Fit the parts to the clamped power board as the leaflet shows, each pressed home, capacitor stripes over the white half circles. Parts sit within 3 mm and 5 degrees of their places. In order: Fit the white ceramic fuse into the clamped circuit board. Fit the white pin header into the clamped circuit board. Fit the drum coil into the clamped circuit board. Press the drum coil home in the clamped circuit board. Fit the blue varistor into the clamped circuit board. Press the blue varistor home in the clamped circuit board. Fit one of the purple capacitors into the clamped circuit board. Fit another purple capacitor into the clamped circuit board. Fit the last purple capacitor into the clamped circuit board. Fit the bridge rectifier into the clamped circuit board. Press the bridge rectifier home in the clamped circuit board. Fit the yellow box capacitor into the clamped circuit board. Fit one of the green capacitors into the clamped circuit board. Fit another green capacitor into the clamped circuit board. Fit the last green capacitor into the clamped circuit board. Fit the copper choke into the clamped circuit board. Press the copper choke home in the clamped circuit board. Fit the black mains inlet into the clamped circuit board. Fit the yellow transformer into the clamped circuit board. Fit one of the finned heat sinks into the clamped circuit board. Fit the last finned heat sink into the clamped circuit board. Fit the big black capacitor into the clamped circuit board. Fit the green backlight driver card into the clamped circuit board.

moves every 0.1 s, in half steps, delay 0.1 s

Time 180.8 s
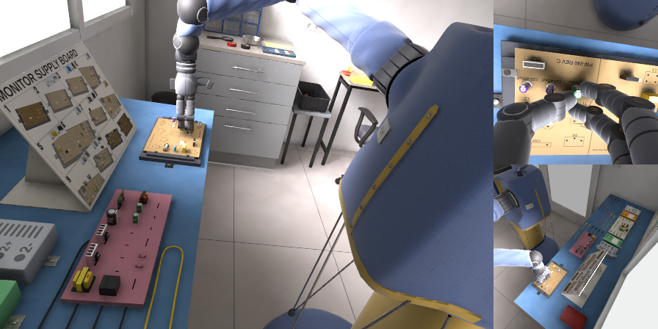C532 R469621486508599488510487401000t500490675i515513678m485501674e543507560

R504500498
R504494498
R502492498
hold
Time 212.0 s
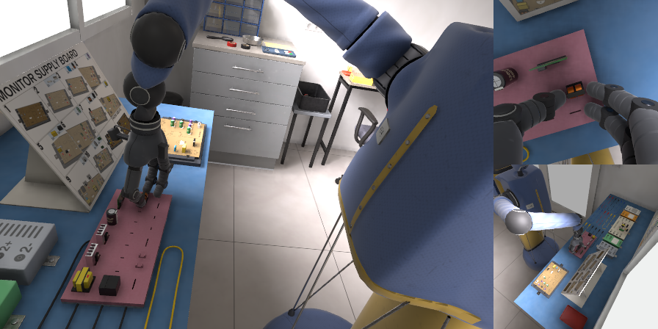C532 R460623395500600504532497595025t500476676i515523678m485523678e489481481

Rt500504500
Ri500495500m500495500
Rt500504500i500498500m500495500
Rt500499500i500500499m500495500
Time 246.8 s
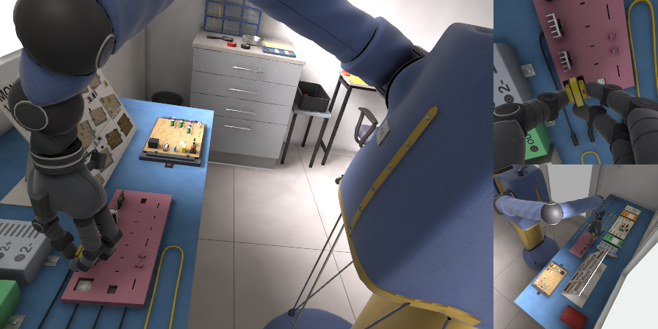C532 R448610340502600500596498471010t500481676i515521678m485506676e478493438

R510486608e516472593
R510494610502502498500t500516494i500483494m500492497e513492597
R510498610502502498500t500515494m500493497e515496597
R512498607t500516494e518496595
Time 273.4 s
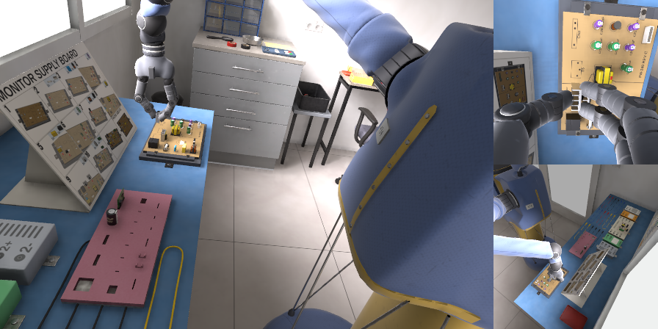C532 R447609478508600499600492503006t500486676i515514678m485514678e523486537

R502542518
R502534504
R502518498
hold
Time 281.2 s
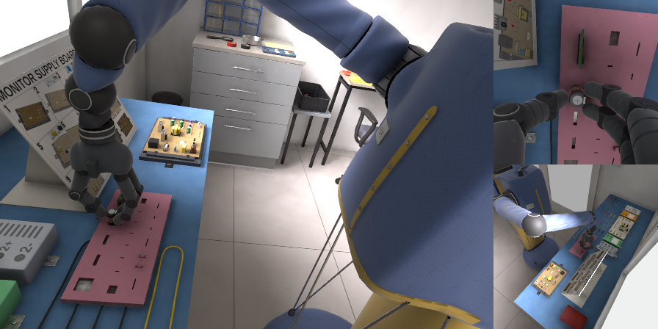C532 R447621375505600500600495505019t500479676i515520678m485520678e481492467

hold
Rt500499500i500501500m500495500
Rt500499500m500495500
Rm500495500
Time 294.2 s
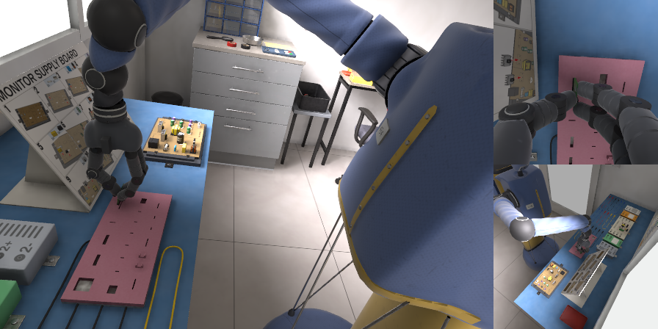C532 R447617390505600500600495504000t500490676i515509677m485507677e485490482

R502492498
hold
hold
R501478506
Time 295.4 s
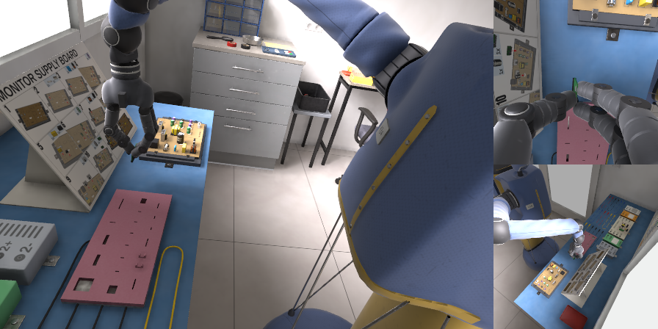C532 R447606420507600498600493504000t500490676i515509677m485507677e498483504

R501498604500500496500e542508568
R499498605500498496500e541508564
R499496605500498496500e541508560
R501498604500500496500e542506556
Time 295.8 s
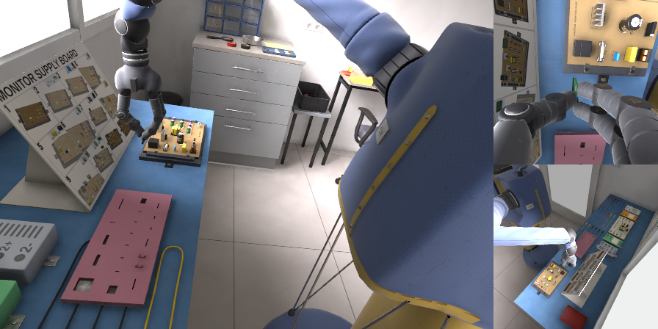C532 R446605443510599496599490506000t500490676i515509677m485507677e508484519

R501498604500500496500
R501496604500500496500
R499496605500500498500
R501498604500500498500e539508542
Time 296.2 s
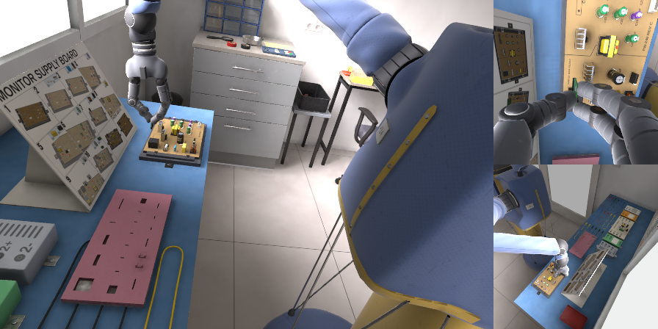C532 R446605466513599495599488505000t500490676i515509677m485507677e518485531

R501498602500500498500e534506535
R501500599500500498500e530508531
R500508593500500498500
R502526570
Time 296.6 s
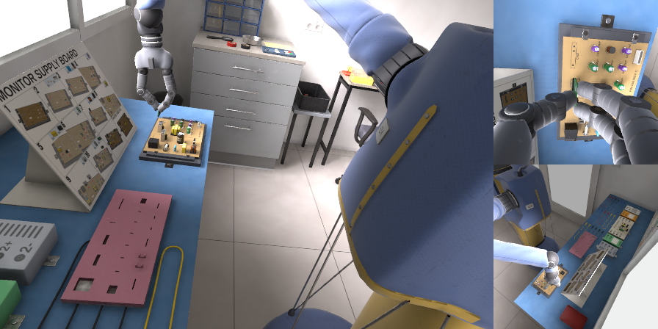C532 R446606488514599493599486506000t500490676i515509677m485507677e526487540

R503540542
R502540518
R502530502502500500500
R502516498
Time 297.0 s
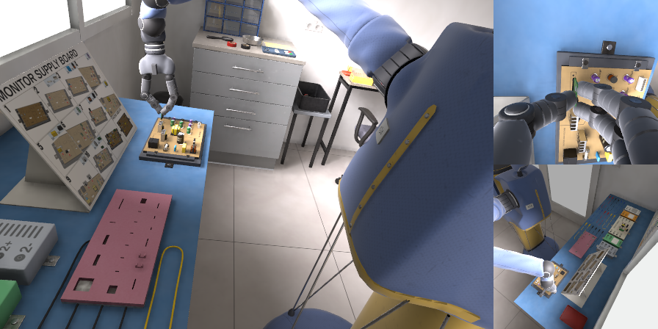C532 R446614497515599493599485506000t500490676i515509677m485507677e528492544

R502504498
hold
hold
R502498496502500502500
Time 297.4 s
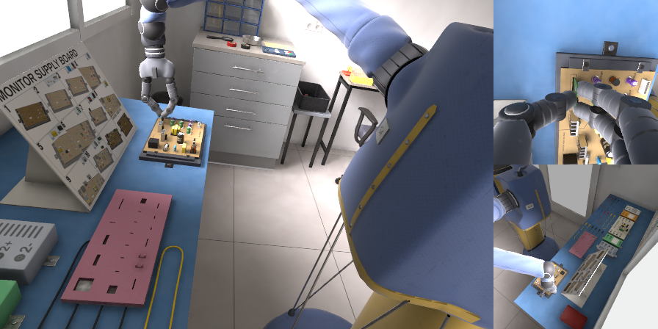C532 R446616497515599493599485506000t500490676i515509677m485507677e527493544

hold
R504498496502498502500
R504500498502498502500
R504500498502500502500
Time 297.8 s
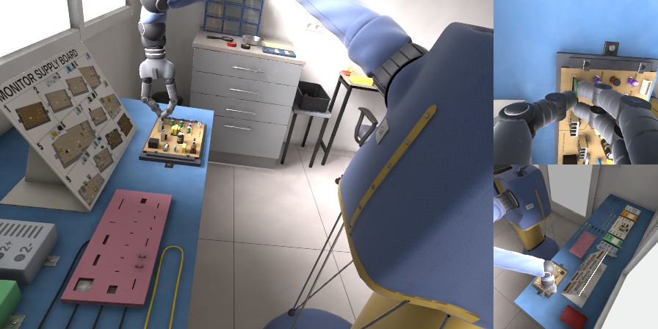C532 R446617497514599495599486506000t500490676i515509677m485507677e527493544

hold
R502498498
R502500498
hold
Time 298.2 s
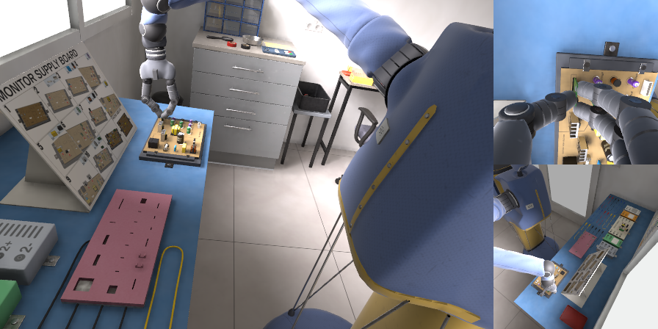C532 R446617497514599496599487506000t500490676i515509677m485507677e527493544

R502500498
R502500498
R502500498
R502500498
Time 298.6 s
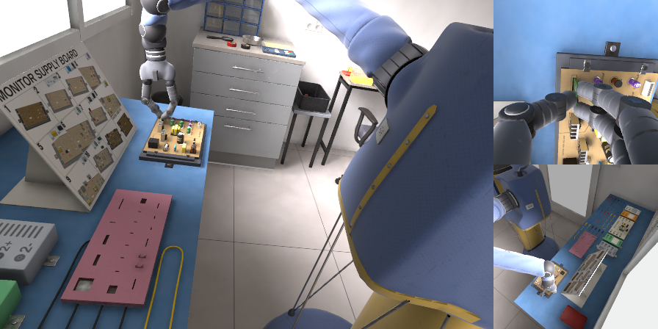C532 R446618497514599496599487506000t500490676i515509677m485507677e527493544

hold
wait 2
R502498498
R502502498500502498500
R502504498
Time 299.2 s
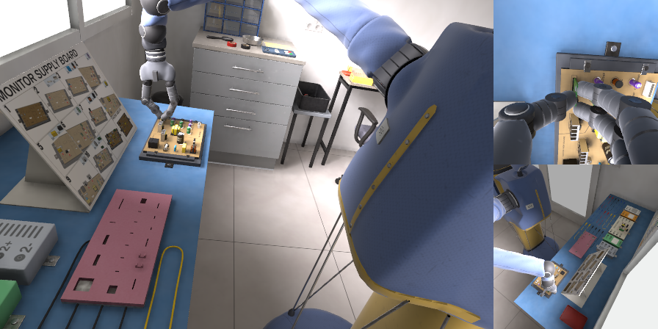C532 R446618497514599496599487506000t500490676i515509677m485507677e527494544

R502508498
R502508498
R502512498e494504497
hold
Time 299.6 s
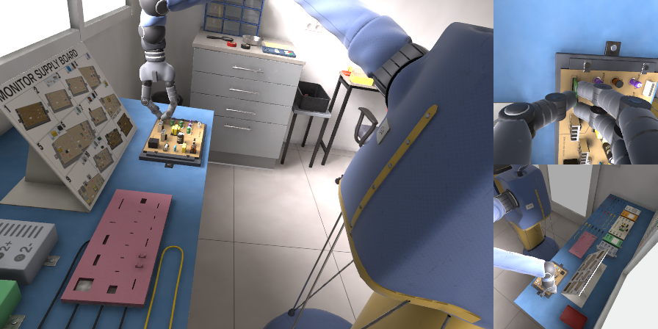C532 R446619497515599495599486505000t500490676i515509677m485508677e526494544

hold
R502506498
R504502498
R504498498
R502494498
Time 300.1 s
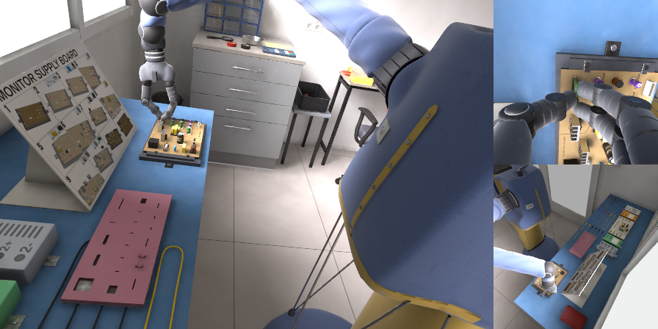C532 R446619497515599495599486505000t500491676i515509677m485508677e526493543

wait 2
Rt500510496i500492497m500493497
R502496498t500501500i500500501m500499500
Rt500499500i500502500m500501500
R502494498t500500499i500500499m500499499
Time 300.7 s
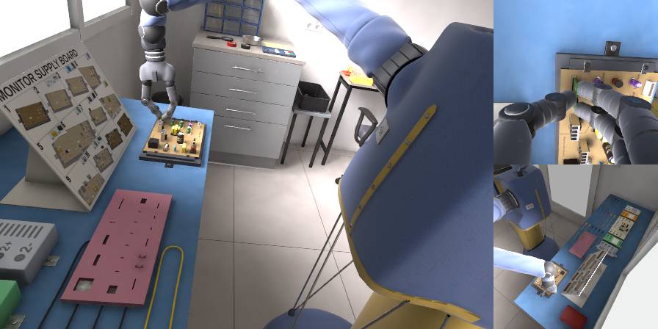C532 R446618497514599495599486505000t500490676i515509678m485509677e526493544

R502480498t500500499i500501499m500500499
R502460498t500498499i500502499m500501499
R504436498t500488500i500513500m500512500
R506422497t500479501i500520501m500521501
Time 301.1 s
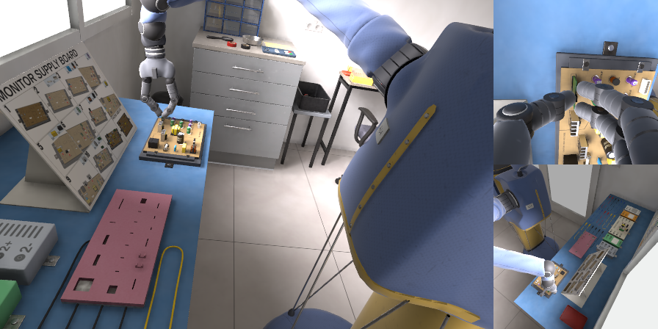C532 R446615497514599495599486505000t500488676i515511677m485510677e527491544

R508410497t500475501i500526501m500527501e517460490
R510406497t500472501i500525501m500529501e519456490
R520410498t500472500i500528500m500528500e526460495
R534422498t500472500i500529500m500529500
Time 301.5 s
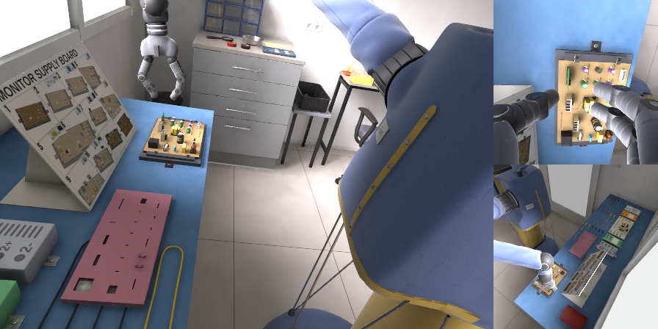C532 R447597497514599495599487505051t500462677i515536678m485536678e533483543

R546450499t500473500i500530500m500529500
R552478500t500473500i500529500m500524500
R548496501t500472499i500528499m500523500
R538498500t500482500i500519499m500520499
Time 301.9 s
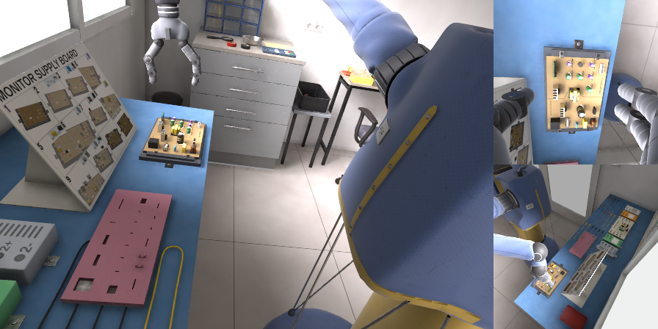C532 R456586497514599495599487505120t500428678i515571679m485570679e541478546

R520498498t500490499i500511499
Rt500498500i500503500
R502496496t500498499m500502500
hold
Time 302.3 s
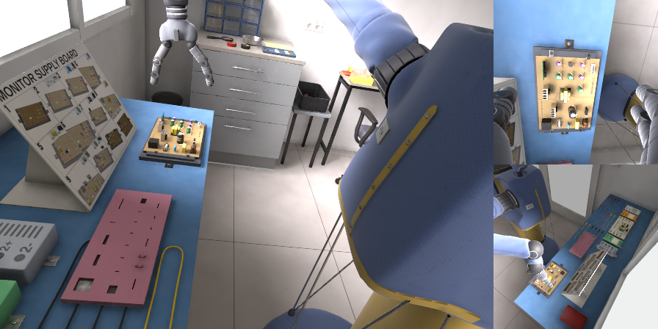C532 R461586497514599495599486505152t500410677i515591678m485590678e545479549

Rt500499500
hold
hold
R502498498
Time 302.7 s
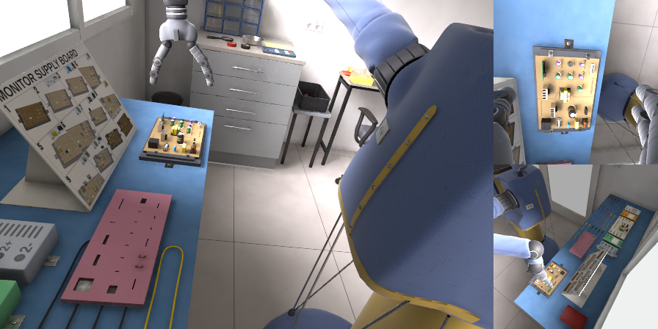C532 R461586497514599495599486505152t500408677i515591678m485591678e545479549

hold
hold
hold
hold
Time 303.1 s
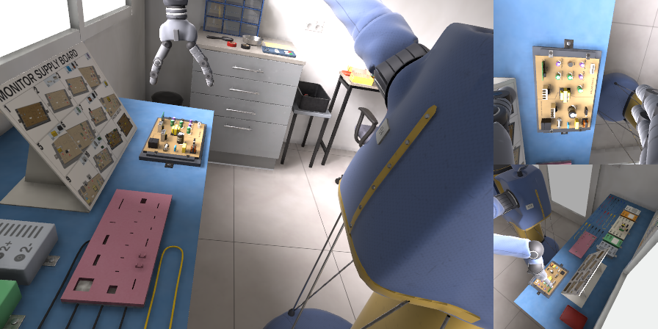C532 R461586497514599495599486505152t500408677i515591678m485591678e545479549

done
